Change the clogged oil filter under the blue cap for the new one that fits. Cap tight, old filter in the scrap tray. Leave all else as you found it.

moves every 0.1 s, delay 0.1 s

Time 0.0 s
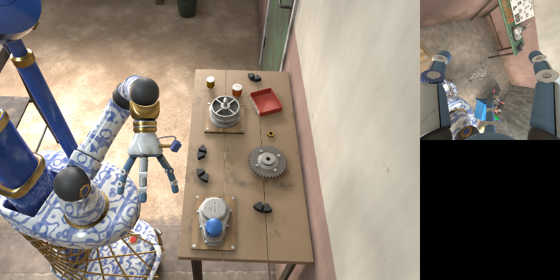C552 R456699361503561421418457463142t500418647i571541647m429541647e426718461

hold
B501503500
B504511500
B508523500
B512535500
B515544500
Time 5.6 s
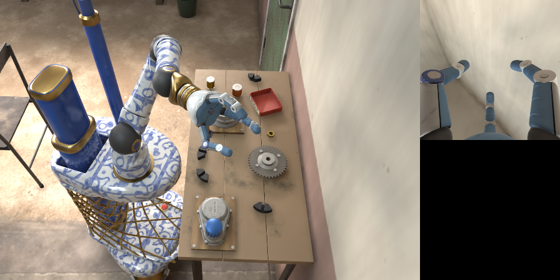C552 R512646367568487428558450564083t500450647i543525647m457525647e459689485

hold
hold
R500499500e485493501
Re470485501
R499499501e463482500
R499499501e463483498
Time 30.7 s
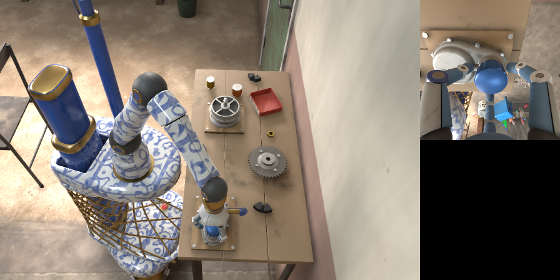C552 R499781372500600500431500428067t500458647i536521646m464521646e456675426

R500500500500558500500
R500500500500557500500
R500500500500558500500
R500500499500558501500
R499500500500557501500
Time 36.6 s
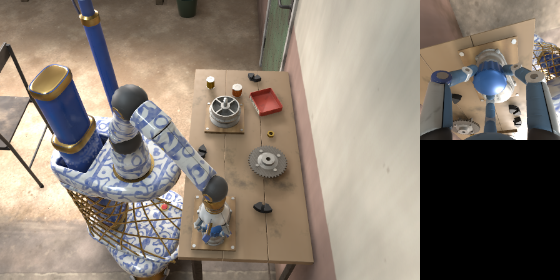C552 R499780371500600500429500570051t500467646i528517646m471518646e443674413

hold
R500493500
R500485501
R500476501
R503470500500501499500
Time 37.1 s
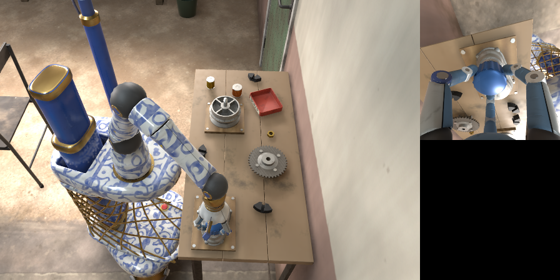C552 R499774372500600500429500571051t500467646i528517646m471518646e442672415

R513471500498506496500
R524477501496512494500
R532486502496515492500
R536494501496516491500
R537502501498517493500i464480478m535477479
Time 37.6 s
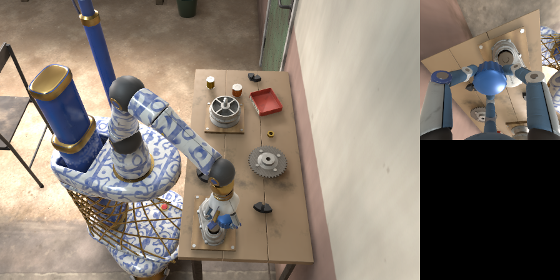C552 R514765372511599492448513585051t500467646i528517646m471518646e442672418

R540506501500518495500
R540511501503518499500
R539515501505518502500
R537519501506517505500
R534523501506515507500
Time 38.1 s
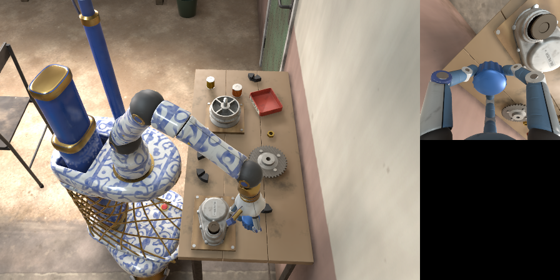C552 R532771373507600495475507597051t500467646i528517646m471517646e459681410

R526533500505512506500
R518542500504508504500
R509538500502504501500
R503528500
R499515500
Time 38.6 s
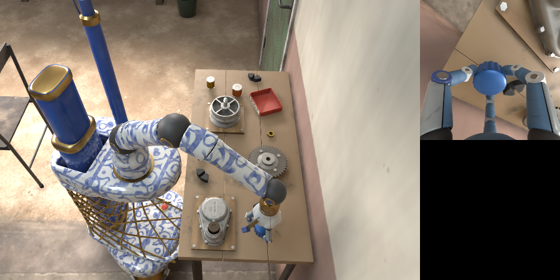C552 R540789373499600500487499599051t500467646i528517646m470517646e472694404

Ri465479479m536478479
hold
hold
hold
R500505500
R500511500
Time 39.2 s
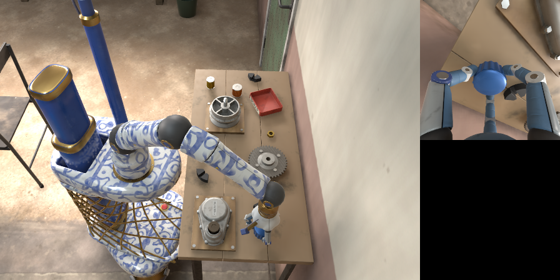C552 R540790373500600500487500599051t500467646i528517646m471517646e473694404

R500514500
R500512500
R500510500
R500508500
hold
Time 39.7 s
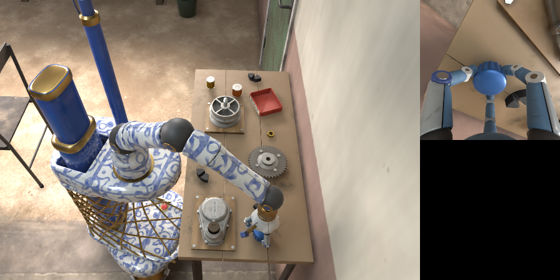C552 R540797373500600500487500599051t500467646i528517646m471517646e474696402

hold
R500500500t500523491i473483486m528483486
R500499500t500508498i490494497m510494497
Rt500499500i500500501m500500501
R500499500t500499500i501501500m499500500
Rt500499500i501501500m499501500
R500498500t500499499i501501499m499501499
R500491500t500495500i505503500m496502500
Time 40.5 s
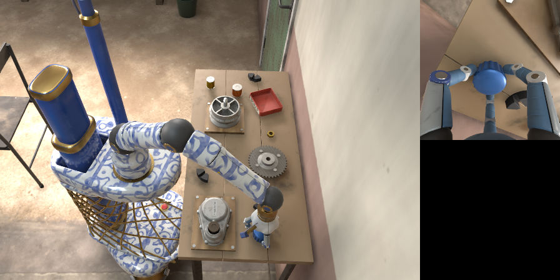C552 R540797373500600500487500599056t500464646i530518646m468519646e474696402

R500481500t500493500i507503500m495503500
R499468500t500495500i505502500m496502500
R497458500t500498500i503501500m498501500
R488455500498502498500
R478457500496504495500
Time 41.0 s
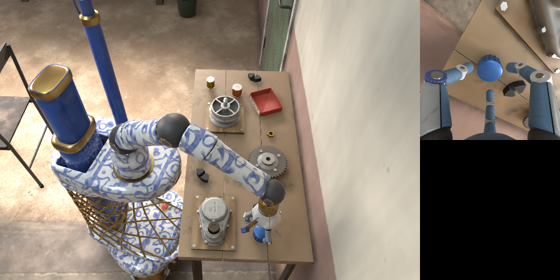C552 R540782373501600500487500599068t500458646i536521646m464521646e468689406

R465465500494505492500
R456475499494506491500
R451484499497507494500
R450489499500507499500
R452495498504507505500
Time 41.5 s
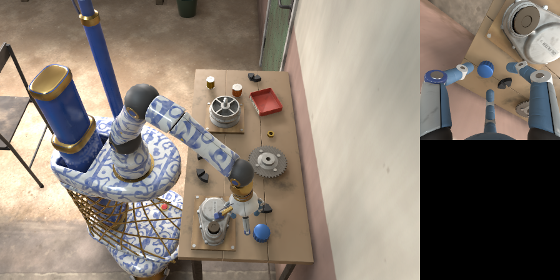C552 R519768372513599491499509600068t500458646i536521646m464521646e446673418

R456499498507506508500
R465502498507505509500
R474502499505504507500
R484501499503502505500
R492500499502501503500
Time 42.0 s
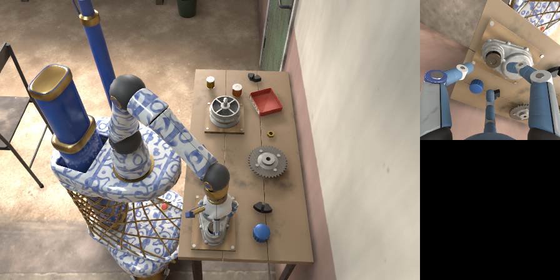C552 R500767372501600499508501600068t500458646i536521646m464521646e441671419

R497500499
hold
R500500501
hold
R500501500t500502501i498499501m502498501
R500507500t500504501i496498501m504497501
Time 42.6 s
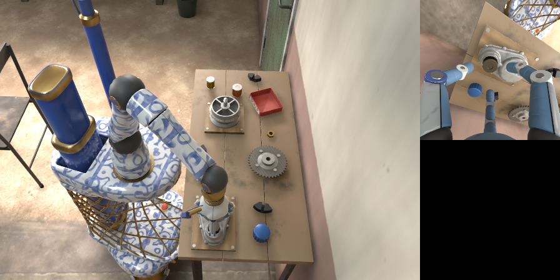C552 R499767372500600500508500600068t500458646i536521646m464521646e441671419

R500514500i496498500m504497500
R500521500t500505500i495497500m505497500
R500524500t500502500i498499500m501499500
R500521500t500508498i489494497m511494497
R500515500t500502500i498499500m502499500
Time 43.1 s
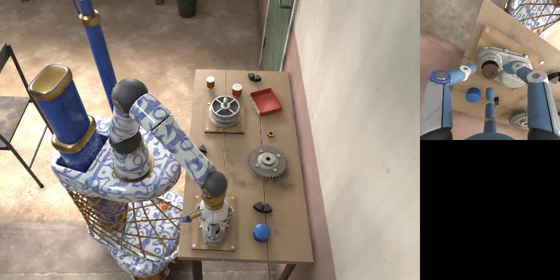C552 R499777372500600500508500600056t500464647i531518647m469518647e444673416

R500510500t500508498i491494497m510495497
R500508500t500499501i503501501m497502501
hold
R500502500
R500500500
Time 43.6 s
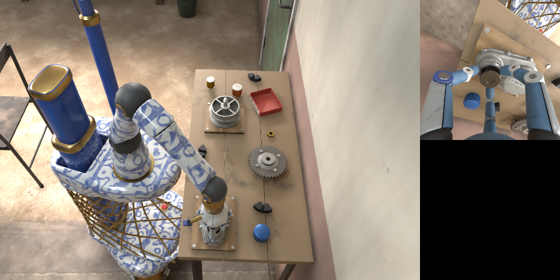C552 R499781372500600500508500600048t500467646i528516646m472516646e445674414

hold
Rt500503500i498499500m502499500
Rt500505500i496498500m504498500
Rt500505500
Rt500505500i496498500m504498500
Rt500505500i496498500m504497500
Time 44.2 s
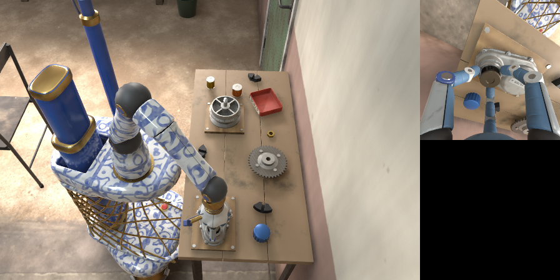C552 R499781372500600500508500600042t500472647i525514646m475515646e445674414

Rt500505500i496498500
Rt500505500i496498500m504497500
Rt500501500i496498500m501499500
Rt500504498i495497498m506497498
Rt500509496i489493495m512493495
R500499500t500514494i484490492m517490492
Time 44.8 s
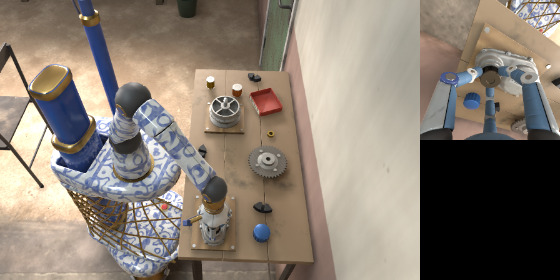C552 R499781372500600500508500600034t500476647i522513647m477513647e445674414

R500493500
R500485500
R500476500
R501468501
R506461507500498499500
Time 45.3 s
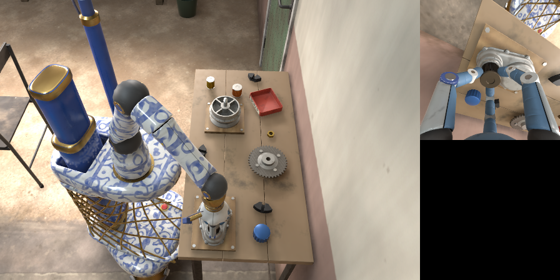C552 R499772372500600500508500600032t500477646i521512646m478513646e443672418

R513458514499497497500
R523466525498494495500
R531478534498492493500
R537486540498490492500
R537489540497491491500
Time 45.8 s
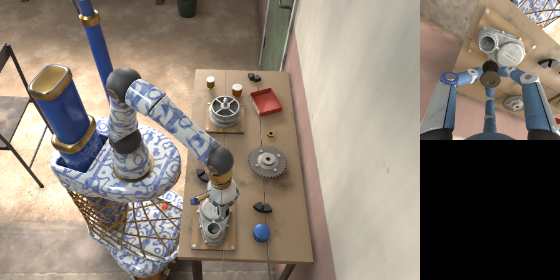C552 R510757383509600497498503600032t500477646i521512646m478513646e439669426

R536490540497491491500
R534490542497490491500
R532491545498489492500
R528492547498490494500
R524493549498490495500
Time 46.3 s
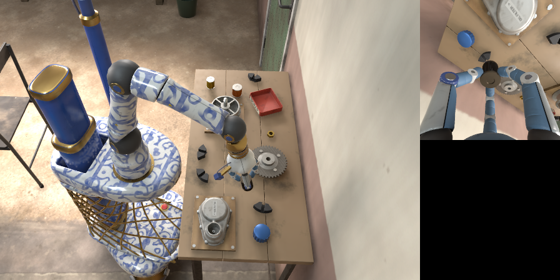C552 R528752406523597495481509598032t500477646i521512646m478513646e439668432

R521494551499489495500
R517495552499489496500
R514496553500489497500
R510497554500489498500
R508498555501489498500
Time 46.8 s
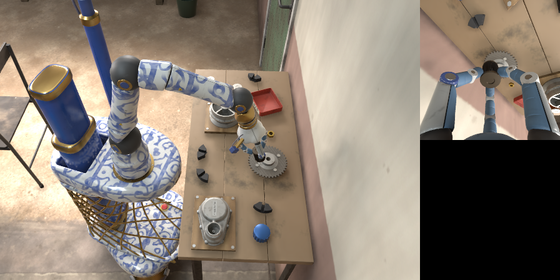C552 R538750433530595498464514592032t500477646i521512646m478513646e441668436

R505499555501488499500
R503500554501488500500
R503502555501489500500
R505503556501489499500
R506505556501489500500
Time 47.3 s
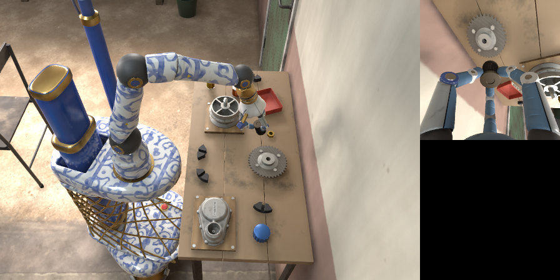C552 R540750462531595505446514583032t500477646i521512646m478513646e446669438

R507507554501489500500
R508510554501489500500
R510512553500489500500
R512515551500489500500
R513518550500489501500
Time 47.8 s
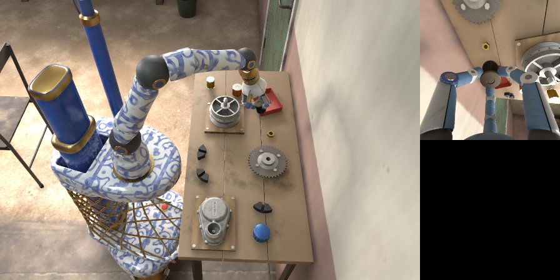C552 R545755490529595510431513571032t500477646i521512646m478513646e461676443

R515521549499490501500
R517523548499490501500
R518525546499490501500
R518525544499491501500
R516521537499492500500t500512495i485492492m515489492
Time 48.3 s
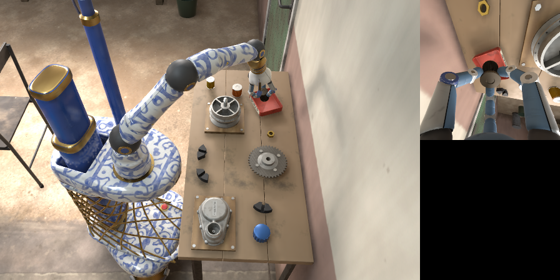C552 R553767516523596513418513556032t500477646i521512646m478513646e480691456

R512516529500494500500
R507510518500496500500
R505506510
hold
R501500501501499500500
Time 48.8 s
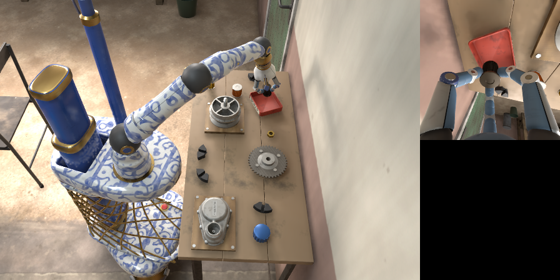C552 R557774527522597513414512549032t500477646i520512646m478512646e486700463

R500499500
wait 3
R500499499
hold
Ri486492494m516491492
hold
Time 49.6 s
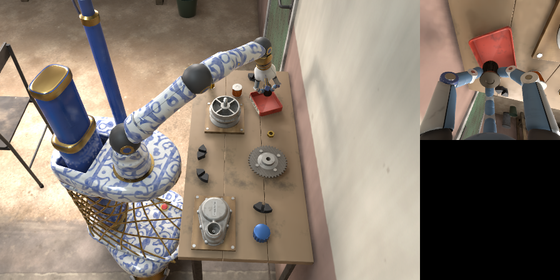C552 R557774527521597514413512549032t500477646i520512646m478512646e486700463

hold
R501506499
R502515499
R503523499
R502526499
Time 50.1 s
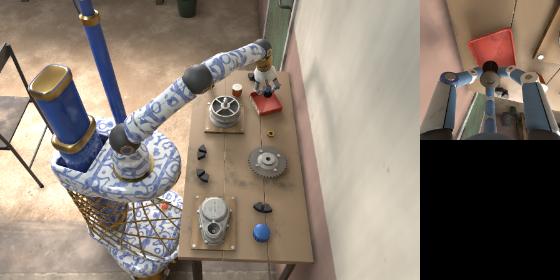C552 R558778527521597514413512549032t500477646i521512646m478512646e487702463

R500523500
R500516500
R500511500
R500509500
hold
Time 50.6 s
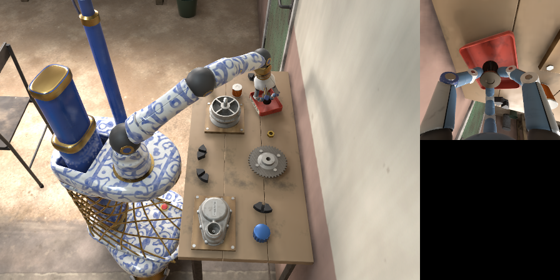C552 R558787527521597514413512549032t500477646i521512646m478512646e489704464

hold
hold
Rt500506498i493495497m508495497
Rt500501500i499500500m501500500
R500498500t500499500i501501500m499500500
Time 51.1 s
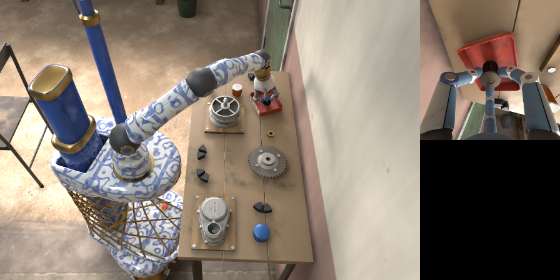C552 R558788527521597514413512549033t500476647i521512646m478513646e489704464

Rt500498500i501501500m499501500
Ri502501500m498501500
R499498499t500497500i502501500
R497490498t500491500i507504500m493504500
R495480497t500489500i509505500m491505500
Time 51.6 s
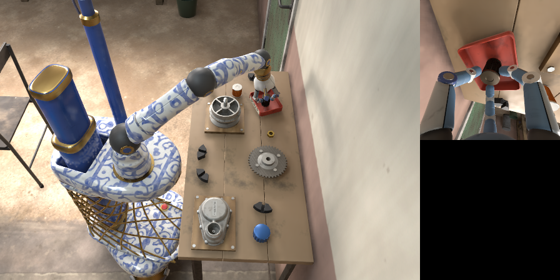C552 R558786527521597514413512549042t500471647i525514646m475515647e488703463

R489467496t500491500
R482460498500499499500
R469466507501497499500t500498500
R458479517503496498500
R452491522503495498500
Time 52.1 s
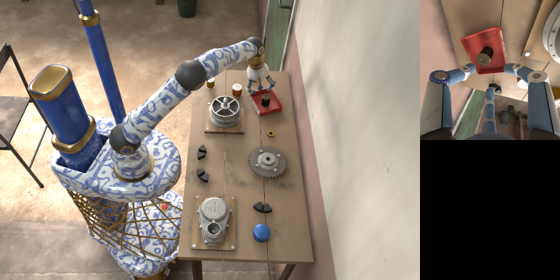C552 R543770530524595518412513546060t500462647i532519646m467519647e478690459

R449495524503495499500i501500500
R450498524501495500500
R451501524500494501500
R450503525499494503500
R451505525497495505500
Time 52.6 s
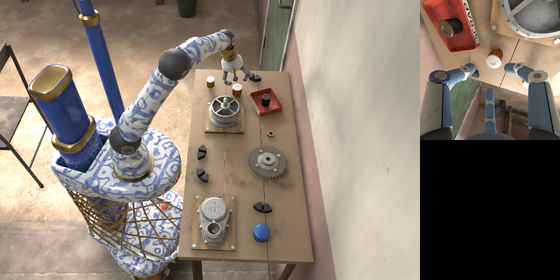C552 R519770542522595521408512538060t500462647i533519646m467519647e467683462

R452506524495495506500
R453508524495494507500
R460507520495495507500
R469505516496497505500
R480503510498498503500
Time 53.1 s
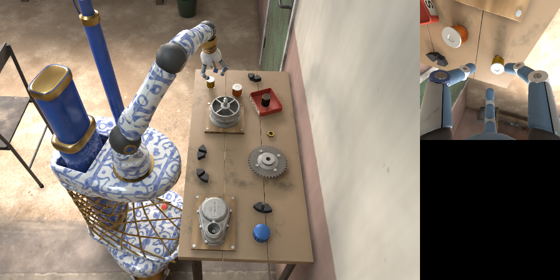C552 R497774553510598514405506530060t500462647i533519646m467519647e466685471

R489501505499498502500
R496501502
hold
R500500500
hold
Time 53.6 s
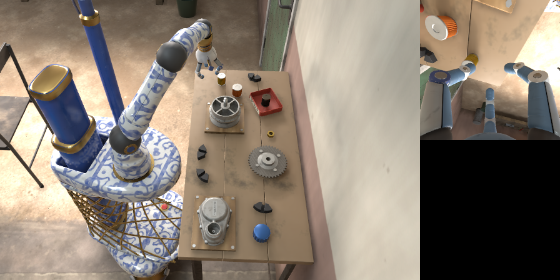C552 R494774554508599513404504528060t500462647i533519646m467519647e466685472

hold
R506503503498500501500t500503500i498499500m503499500
R514507508497500502500t500503499i497499499m504498499
R524513514495501504500t500507498i491495498m509495498
R530517517493501505500t500501500i499500500m501499500
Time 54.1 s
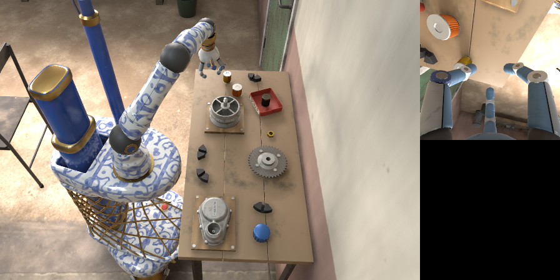C552 R499777557505599509404503528053t500466646i530517646m471517646e470692477

R530521516493500505500t500505499i494497499m506496499
R526522513494500503500t500498501i502501501m497501501
R515519508497500501500i502501501
R505516503499500500500
R501512500
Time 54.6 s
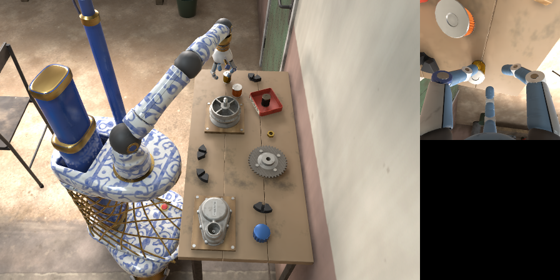C552 R509787562500600500404500528052t500466646i529517646m471516646e477709489

R500509500
hold
R500501500
R500500500
hold
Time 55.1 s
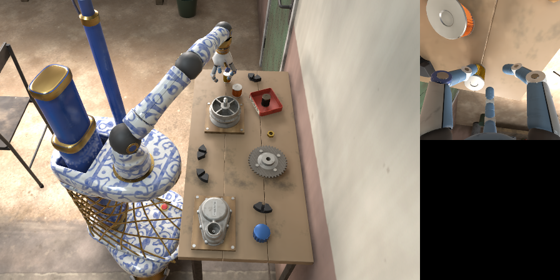C552 R510790563500600500404500528053t500465647i530517647m470517647e477710490

hold
hold
R506500501501500499500t500497500i503502500m497502500
R512500503502500498500
R514500505503500498500t500497500
R512500506503500498500
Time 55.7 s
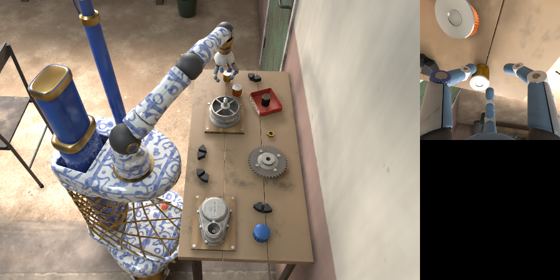C552 R514790564502600503404501528059t500462647i532519647m467518647e478711490

R509500506503500498500
R507500506
R504500504501500499500
hold
hold
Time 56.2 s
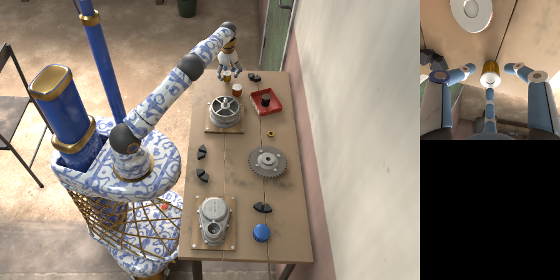C552 R516790566504600505404502528060t500462647i533519647m467519647e478713491

hold
Rt500505500i496497500m504498500
hold
Rt500505500i496497500m504498500
Rt500505500i496498500m504498500
Rt500505500i496498500m504498500
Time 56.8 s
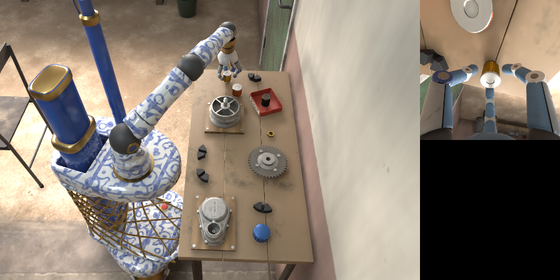C552 R516790566504600505404502528049t500468647i528516647m471516647e478713491

Rt500505500i496498500m504498500
Rt500505500i496498500m504498500
Rt500505500i496498500m504498500
Rt500505500i496498500m504498500
Rt500505500i496498500m504497500
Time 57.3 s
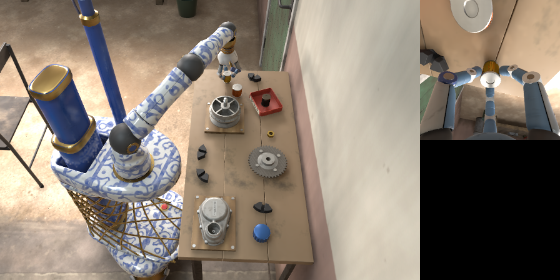C552 R516790566504600505404502528036t500475647i523513647m477514647e478713491

Rt500501500i496497500m500499500
Rt500504498i494497497m506496497
Rt500509496i488493494m512493494
Rt500512495i486492493m516492493
R499494500t500509496i490494495m512494495
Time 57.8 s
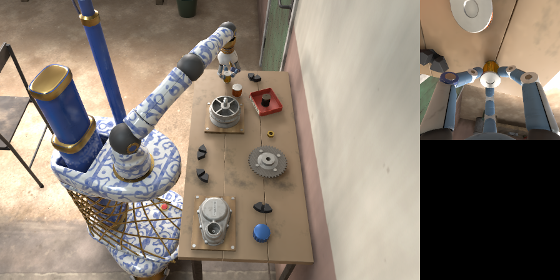C552 R516790566504600505404502528033t500477646i521512646m478512646e478713491

R499483499
R499469497
R498457493501501500500t500508497
R498454483502503498500
R499458468502506497500t500509497i489493495
